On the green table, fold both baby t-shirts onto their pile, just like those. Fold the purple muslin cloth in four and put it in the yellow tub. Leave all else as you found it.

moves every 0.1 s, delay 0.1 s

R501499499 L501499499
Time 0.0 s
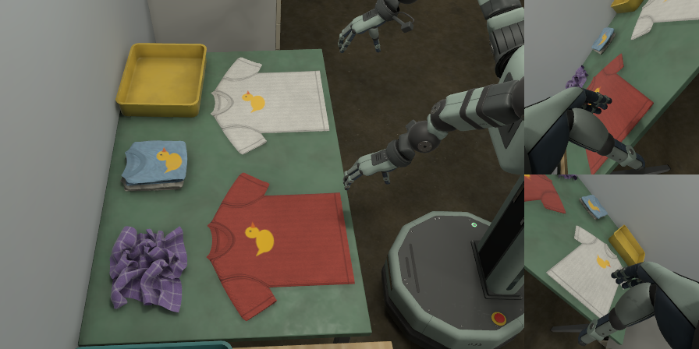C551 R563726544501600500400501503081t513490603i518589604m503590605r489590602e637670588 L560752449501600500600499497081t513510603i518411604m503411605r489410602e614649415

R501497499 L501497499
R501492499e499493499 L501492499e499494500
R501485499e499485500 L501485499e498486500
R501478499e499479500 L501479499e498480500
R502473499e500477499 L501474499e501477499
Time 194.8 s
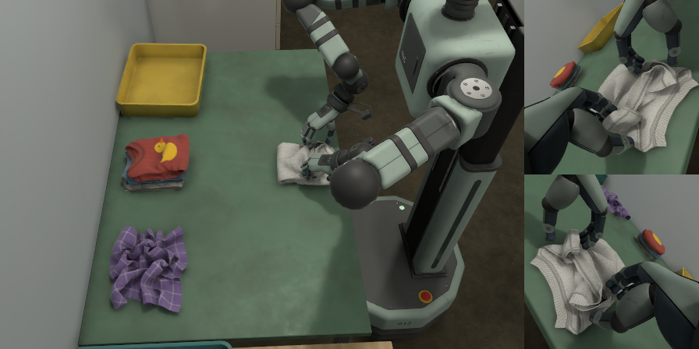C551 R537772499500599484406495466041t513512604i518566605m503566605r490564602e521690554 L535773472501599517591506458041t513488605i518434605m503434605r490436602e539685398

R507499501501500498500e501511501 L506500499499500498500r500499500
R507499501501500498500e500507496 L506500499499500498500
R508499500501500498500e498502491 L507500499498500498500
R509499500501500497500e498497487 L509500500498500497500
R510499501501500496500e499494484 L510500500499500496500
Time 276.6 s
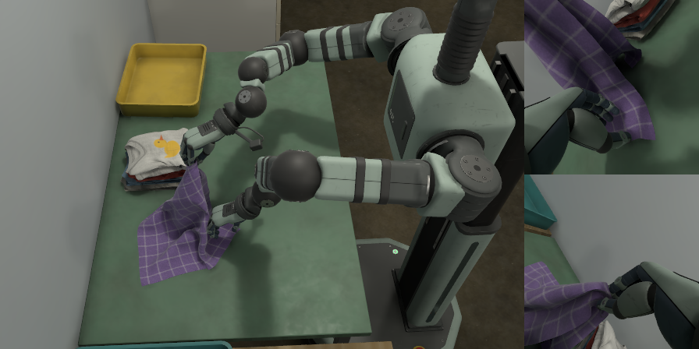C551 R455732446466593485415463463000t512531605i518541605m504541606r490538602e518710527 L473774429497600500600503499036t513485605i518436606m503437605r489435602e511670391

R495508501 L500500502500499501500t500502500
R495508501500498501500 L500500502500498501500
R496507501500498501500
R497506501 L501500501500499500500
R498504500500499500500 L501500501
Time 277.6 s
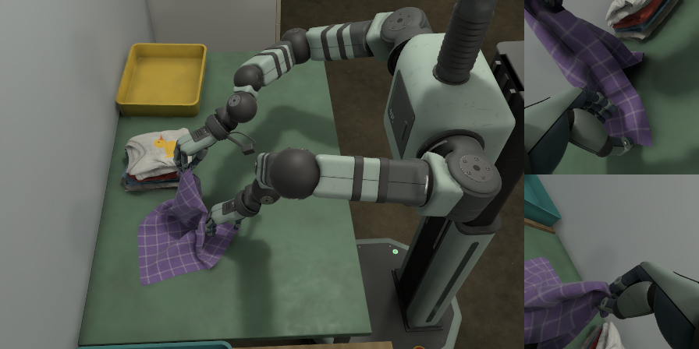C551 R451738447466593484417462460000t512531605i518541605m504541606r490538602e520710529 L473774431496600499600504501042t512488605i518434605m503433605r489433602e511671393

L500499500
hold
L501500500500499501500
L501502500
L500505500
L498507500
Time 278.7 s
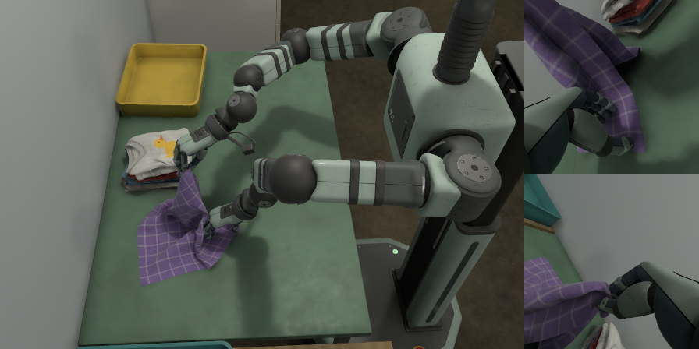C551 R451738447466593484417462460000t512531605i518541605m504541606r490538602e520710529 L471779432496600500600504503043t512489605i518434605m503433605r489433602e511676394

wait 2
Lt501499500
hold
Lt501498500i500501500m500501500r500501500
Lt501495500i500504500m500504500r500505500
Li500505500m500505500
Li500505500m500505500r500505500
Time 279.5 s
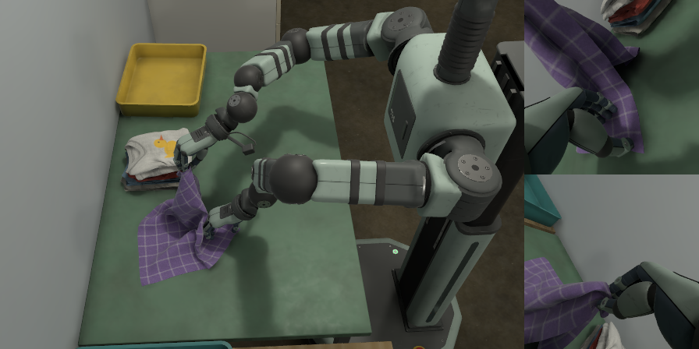C551 R451738447466593484417462460000t512531605i518541605m504541606r490538602e520710529 L471780432497600500600503503040t512488604i518436605m503435605r489435602e511676394

Lt501495500i500504500m500505500r500505500
Lt501495500i500504500m500504500r500505500
Li500504500m500504500r500505500
Lt501495500i500504500m500504500r500505500
Lt501495500i500504500m500504500r500505500
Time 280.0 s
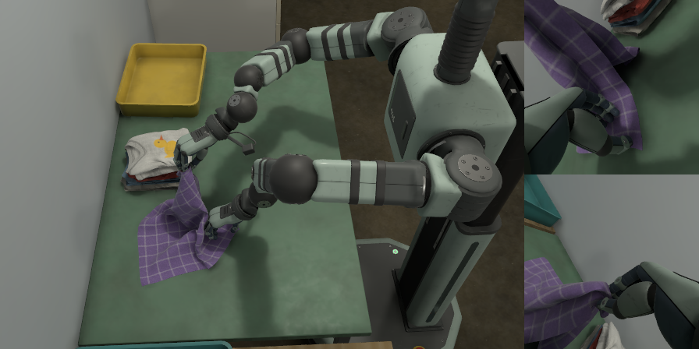C551 R451738447466593484417462460000t512531605i518541605m504541606r490538602e520710529 L471780432497600500600503503030t512485604i518442605m503442605r489443602e511676394

Lt501495500i500504500m500504500r500505500
Lt500495500i500504500m500504500r500505500
Lt500494500i500504500m500504500r500505500
Li500504500m500505500r500505500
Lt501494500i500504500m500505500r500505500
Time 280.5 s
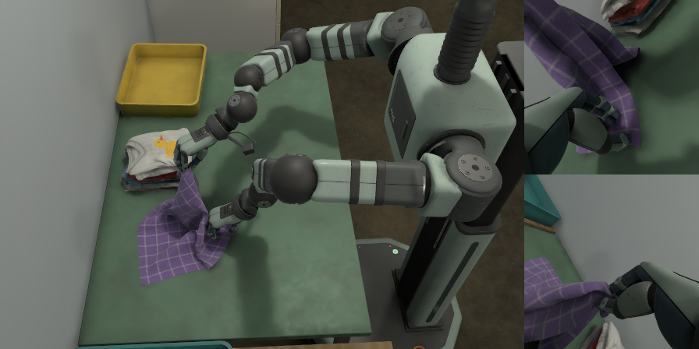C551 R451737447466593484417462460000t512531605i518541605m504541606r490538602e520710529 L471780432497600500600503503020t512481605i518448605m503448605r489450602e511676394

Lt501494500i500504500m500505500r500505500
Lt501493500i500504500m500505500r500505500
Lt500494500i500505500m500505500r500506500
Lt500493500i500505500m500505500r500506500
Lt500493500i500505500m500505500r500505500
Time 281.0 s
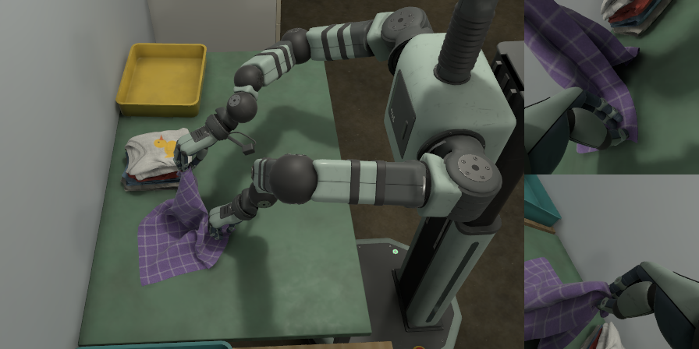C551 R451738447466593484417462460000t512531605i518541605m504541606r490538602e520710529 L471780432497600500600503503008t512475605i518453605m503455605r489457602e511676394

Lt500493500i500505500m500505500
Lt500493500i500505499m500505500
Lt500493500i500505499
Lt501492499
Lt501490498m500502499
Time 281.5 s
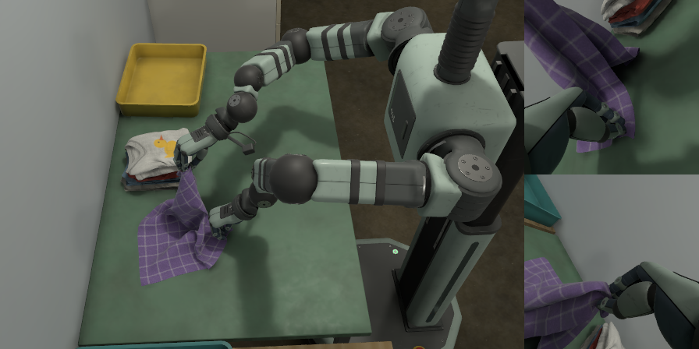C551 R451737447466593484417462460000t512531605i518541605m504541606r490538602e520710529 L471779432496600500600504503000t512468606i518460605m503461606r489462602e511676394

Lt502481492i498509496m501505497
Lt504471485i497516492m501508495
Lt505467481i497520490m501510494
hold
Lt505472483
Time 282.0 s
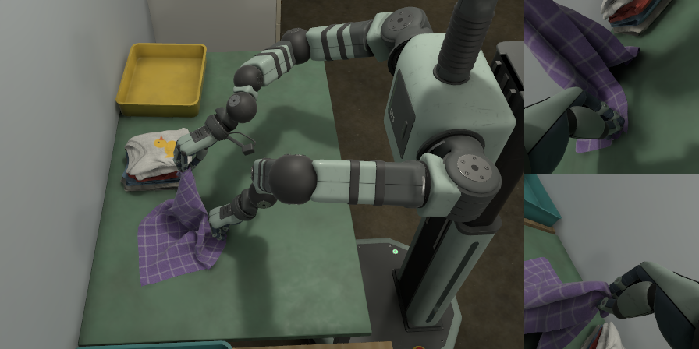C551 R451738447466593484417462460000t512531605i518541605m504541606r490538602e520710529 L471780432496600500600504503000t512461604i518459605m504463605r489462602e511677394

Lt505472483
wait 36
Lt504482490i499507496m500501498r500494501
Lt502506499i501489502m499484503r499484501
Lt501524501i500476501m499474501r500477500
Lt501524502i498473500m500471502r500478499
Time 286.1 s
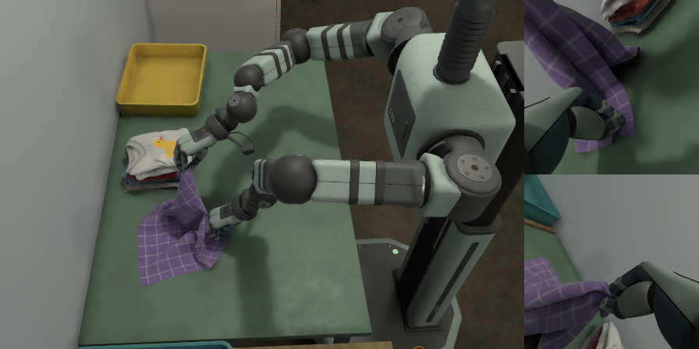C551 R451737447466593484417462460000t512531605i518541605m504541606r490538602e520710529 L471780432496600500600504503000t513464603i520453605m503453605r488449603e511677394

Lt500524502i497476499m500478499r501486499
Lt500517501i497484498m500484498r501492499
Lt499515500i499496500m500495499
Lt500513500i501502501m500501501
Li501504501m500504501
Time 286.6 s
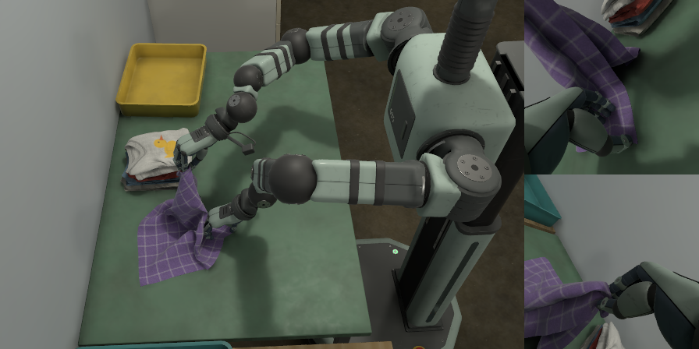C551 R451738447466593484417462460000t512531605i518541605m504541606r490538602e520710529 L470780432496600500600504503045t512488604i517430605m503430605r490433602e511676394

hold
Lt500497500m500499500r500502500
Lt501489500i500502500m500500499r500503500
Lt501485499i500504500m500501500
Lt501486499
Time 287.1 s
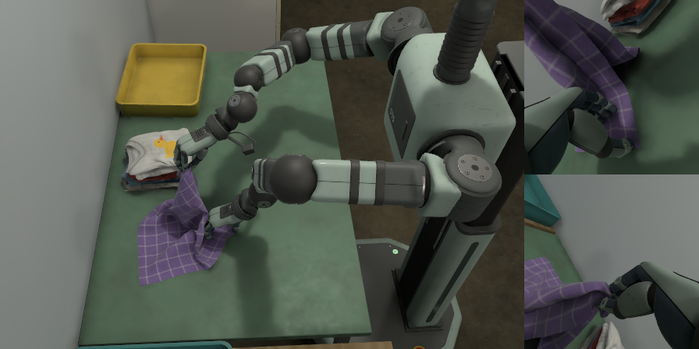C551 R451737447466593484417462460000t512531605i518541605m504541606r490538602e520710529 L471780432497600500600503503042t512488604i518434605m503432605r490435602e511676394

Li500504500m500502500r500502500
Lt500497500m500503500r500504500
Lr500504500
Lt500501501r500504500
Lm500502500r500503500
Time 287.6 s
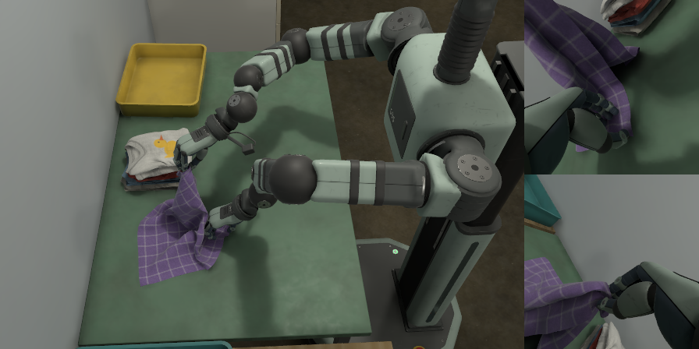C551 R451738447466593484417462460000t512531605i518541605m504541606r490538602e520710529 L471780432497600500600503503027t513477603i517438605m503435605r490440602e511677394

Lt500502501
hold
Lr500501500
L501502499500499499500r500501500
L501502499500499498500
L502503499500500498500
L502503499500501498500
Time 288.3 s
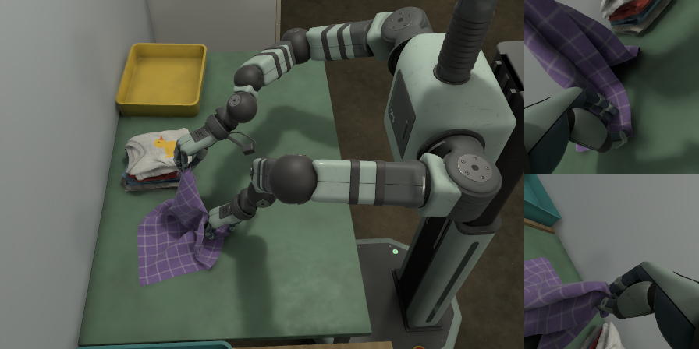C551 R451738447466593484417462460000t512531605i518541605m504541606r490538602e520710529 L471780432498600500600502504027t513477604i517438605m504437605r490443602e511677394

hold
hold
L501498499
L501494499
L499491499500499501500m500501500r500501500
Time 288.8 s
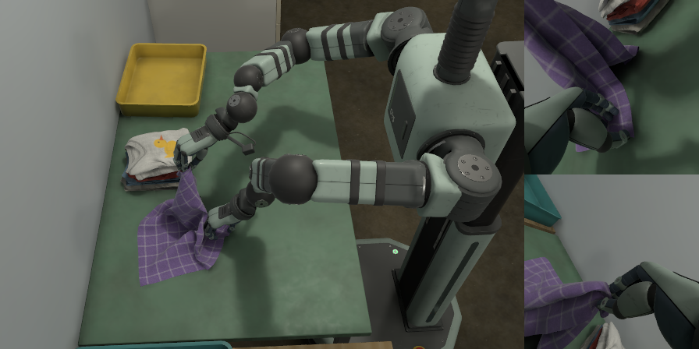C551 R451738447466593484417462460000t512531605i518541605m504541606r490538602e520710529 L471779432500600500600500503028t513478604i517438605m504437605r490443602e511676393

L497491499
L495494500500500501500t500504500r500495500
L494497500t500508500i500496500m500497500r500491500
L494500500t500509500i500495500m500495500r500490500
L495503500
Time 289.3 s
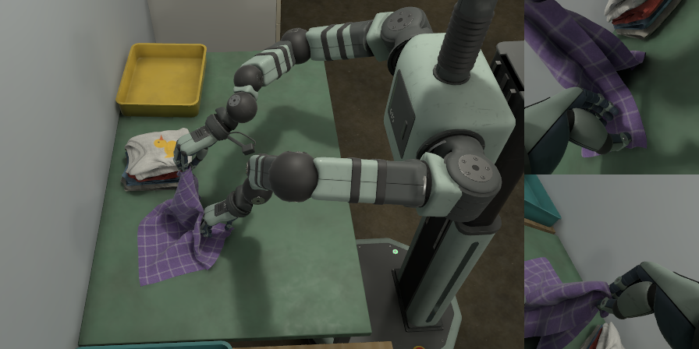C551 R451737447466593484417462460000t512531605i518541605m504541606r490538602e520710529 L468777432499600500600501504034t513483604i518437605m504437605r490437602e511674393

L497506500
L500507499
L501506499
L501504499
L501503500
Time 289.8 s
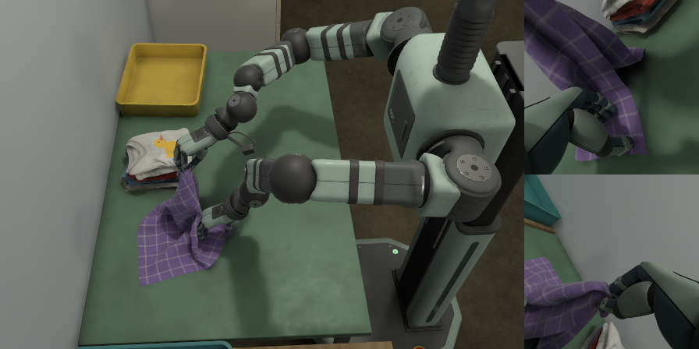C551 R451738447466593484417462460000t512531605i518541605m504541606r490538602e520710529 L466780432499600500600501504042t513488604i518434605m503433605r490433602e511677394

L502504500
Lt500499500
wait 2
Lt501496500i500503500m500503500r500503500
Lt501493500i500507500m500507500r500507500
Lt501489500i500510500m500510500r500510500
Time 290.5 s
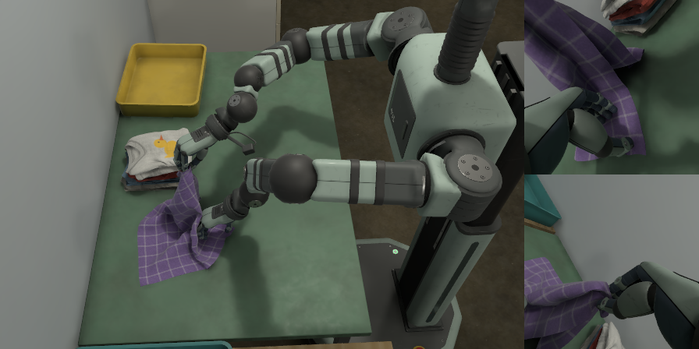C551 R451738447466593484417462460000t512531605i518541605m504541606r490538602e520710529 L466780432499600500600501504041t512488604i517435605m503434605r490434602e511677394

Lt501493500i500503500m500501500r500505500
Lt502480496i500508498m500503499r500504500
Lt503470490i500515495m500507497r500504500
Lt504469489i500516495m500509497
Li499513496m500509498r500504500
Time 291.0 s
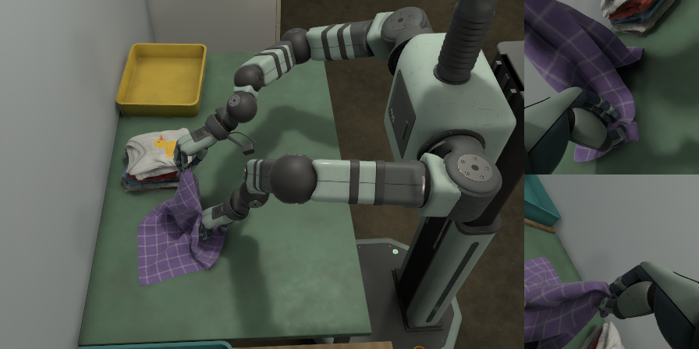C551 R451738447466593484417462460000t512531605i518541605m504541606r490538602e520710529 L466781432499600500600501504001t514462599i518451602m504446603r490444602e511677394

Lt501490497i499508498m500505500r500504500
Lt501494499i499506499r500504500
Lt501498500i500505499m500502500r500504500
Lt500501501i500504500m500501501r500504500
Lt500504502i500502500
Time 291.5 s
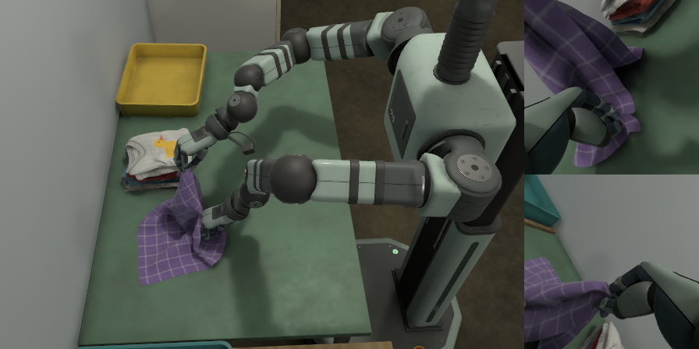C551 R451737447466593484417462460000t512531605i518541605m504541606r490538602e520710529 L466780432498600500600502504000t514462600i517451604m503449603r490450602e511677395

Lt500505502m500500501r500503500
Lt500505502i500500501
Lt500505502i500499501m500499501
hold
Lr500501500
Lt499504502i501498501
L502502499500500500500t500502501i500499501m500500501
L502502499500500502500t501492497i500505498m500503499
L503503499499500503500t502481491i499512495m500507497r500501500
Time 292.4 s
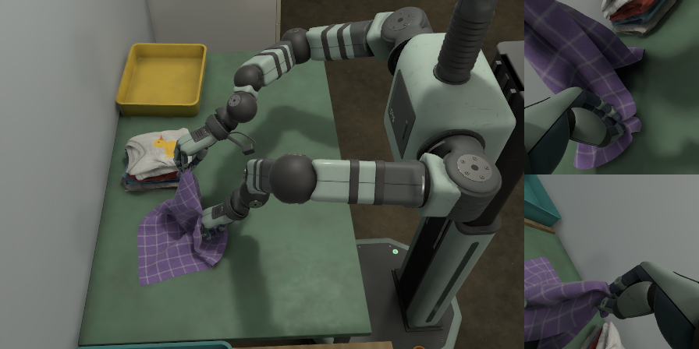C551 R451738447466593484417462460000t512531605i518541605m504541606r490538602e520710529 L466780432498600500600502504004t513467603i517452605m503450605r490454602e511677394

Lt503475487i499515493m500509496
L503502500500500501500
Lr500501501
L502502499i503516493
Lt505477487
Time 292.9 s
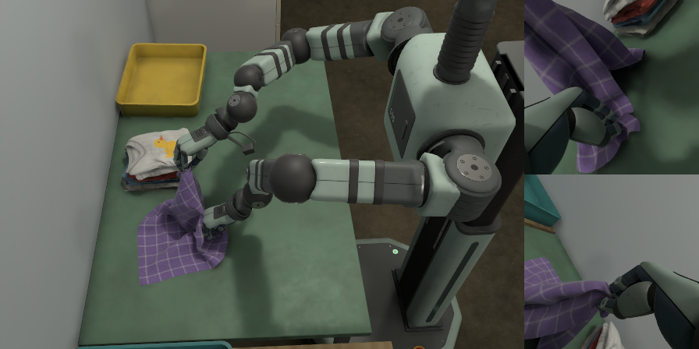C551 R451738447466593484417462460000t512531605i518541605m504541606r490538602e520710529 L466780432494600500600506504000t511464602i514453604m503454603r490456602e511678395

Lm501505498r500501500
hold
Lt505476487
Li503517493
hold
L502501499m500506498
L502499498500501500500
L503496497
L503490497500502501500r500501500
L503485497500502502500t505475487i503518493
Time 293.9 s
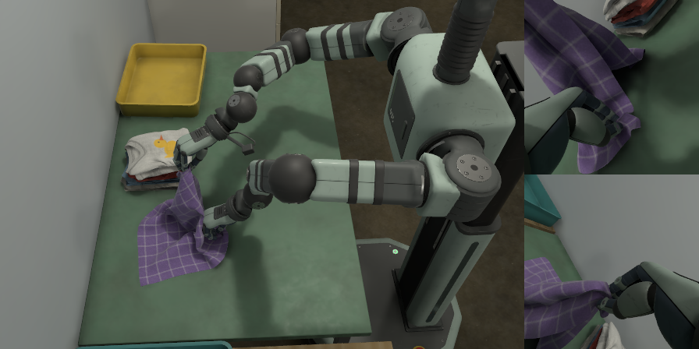C551 R451738447466593484417462460000t512531605i518541605m504541606r490538602e520710529 L467779431494600500600506503000t511465602i514453604m503456603r490457602e511676394

L502484496500502502500
L502484496500502501500
L502487497500502501500t505474486i501519491m501506497r500501500
L502491498m501507497
L502496498
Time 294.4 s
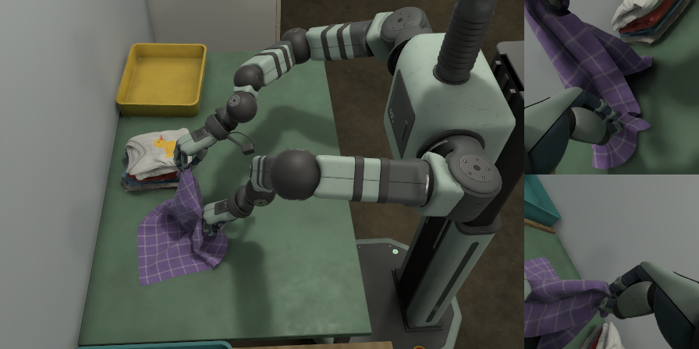C551 R451738447466593484417462460000t512531605i518541605m504541606r490538602e520710529 L467772430491600500600509499000t513464603i517453605m504456603r490458602e511670391

hold
Lr500501500
Lt503474485
L501498499500501500500
L501496497500502501500
R501497499500501500500 L501493493500503501500
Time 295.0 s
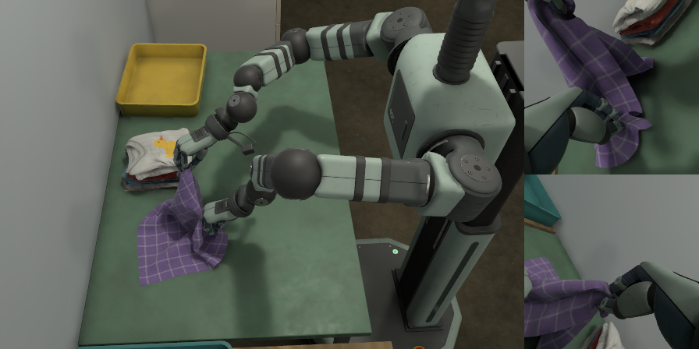C551 R451738447466593484417462460000t512531605i518541605m504541606r490538602e520710529 L467771429491600500600509497000t514464603i518453605m504456604r490460602e511668390

R501496499500502500500 L501488489500504501500
R501495499500503500500 L501484486499505501500
R501494499500503500500 L499480483499506502500
R501492500500504500500 L499479481499508502500e507483475
R501491500500504500500 L498477480499508502500
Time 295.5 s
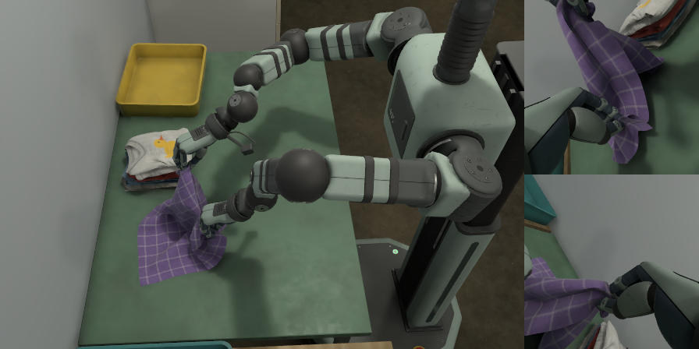C551 R451735447465593485415462464000t512531605i518541605m504541606r490538602e518710528 L467762422488599500598511487000t514464603i518453605m504456604r490460602e514660381

R501491499500504500500e497501493 L498477480499508503500
R500491499500504500500e497502491 L498477481499508503500
R500491500500505500500 L498477481498508502500
R500490500500505500500 L496477482498508502500
R500489499500505500500 L495477482498508503500
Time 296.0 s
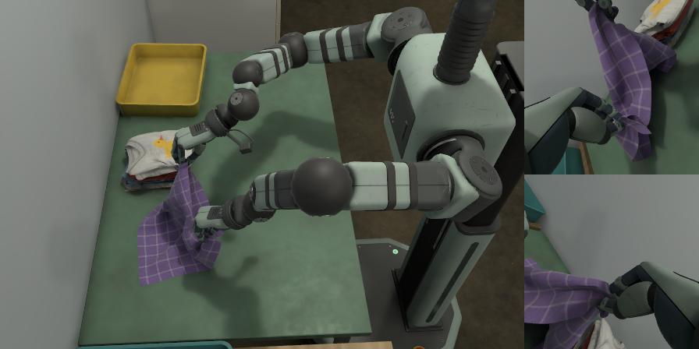C551 R450731447465593488412463471000t512531605i518541605m504541606r490538602e517710525 L465752413484599499595515474000t514464603i518453605m504456604r490460602e519652371

R500489499501505500500 L495477482498508503500
R500488499501505500500e492493489 L494477482497508503500
R499488500500505499500e491490491 L493477483497508503500
R499487500500505499500e491489489 L492476484497508504500
R499487499500505499500e492491486 L492476484498508504500
